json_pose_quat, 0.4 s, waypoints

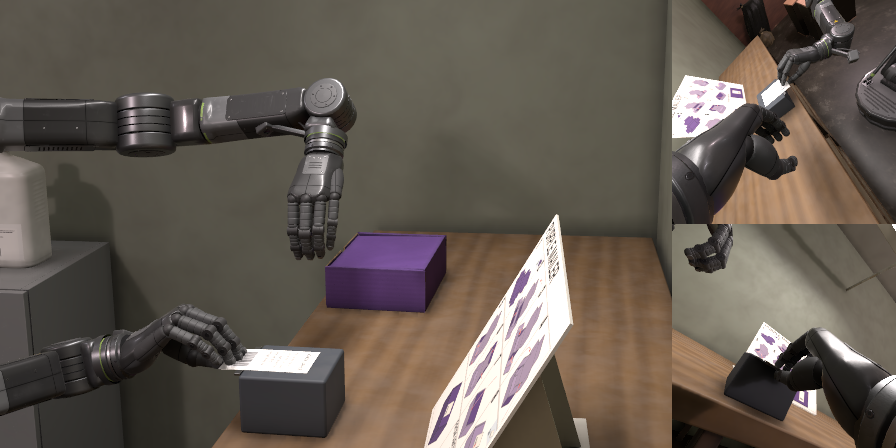R 548 50 927, 93 1 -38, 38 1 93, 1, tips 15 39 125, 21 55 126, 4 55 126, -12 53 122, -28 53 109. L 586 298 1012, 0 -1 -100, 1 100 -1, 34, tips 15 -22 124, 21 -71 125, 4 -71 125, -12 -72 122, -27 -74 109. Base. Camera 984 -1185 1398, -23 95 -22, 97 23 -2
{"right": {"position": [0.548, 0.050, 0.927], "rotation": [0.394, 0.582, 0.591, 0.396], "gripper": 0.001, "thumb": [0.015, 0.039, 0.125], "index": [0.021, 0.055, 0.126], "middle": [0.004, 0.055, 0.126], "ring": [-0.012, 0.053, 0.122], "little": [-0.028, 0.053, 0.109]}, "left": {"position": [0.586, 0.298, 1.012], "rotation": [0.001, 0.003, 1.000, -0.003], "gripper": 0.034, "thumb": [0.015, -0.022, 0.124], "index": [0.021, -0.071, 0.125], "middle": [0.004, -0.071, 0.125], "ring": [-0.012, -0.072, 0.122], "little": [-0.027, -0.074, 0.109]}, "base": [0.000, 0.000, 0.000]}

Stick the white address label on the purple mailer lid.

{"right": {"position": [0.547, 0.050, 0.937], "gripper": 0.000, "thumb": [0.017, 0.060, 0.115], "index": [0.020, 0.041, 0.120], "middle": [0.004, 0.049, 0.123], "ring": [-0.012, 0.049, 0.120], "little": [-0.027, 0.051, 0.109]}, "left": {"index": [0.021, -0.072, 0.126], "ring": [-0.012, -0.073, 0.122]}}
